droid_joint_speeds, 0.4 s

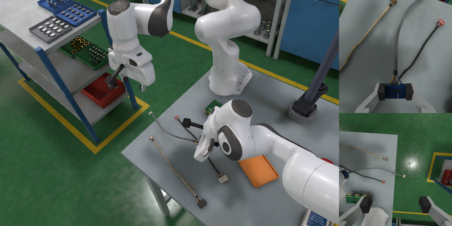R joints 58 -59 -70 147 -58 66 -161, 471 -465 269, 14 5 -99, 13 -99 -3, 80. L joints -7 75 67 111 -107 41 -130, 406 -198 68, 20 -44 -88, -91 -42 0, 31. Camera 783 178 912, -36 -52 -77, -72 68 -13

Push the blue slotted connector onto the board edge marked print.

[0.00, 0.00, 0.00, 0.00, 0.00, 0.00, 0.00, 0.00, 0.33, -0.08, 0.05, 0.04, -0.23, 0.62, 1.43, 1.00]
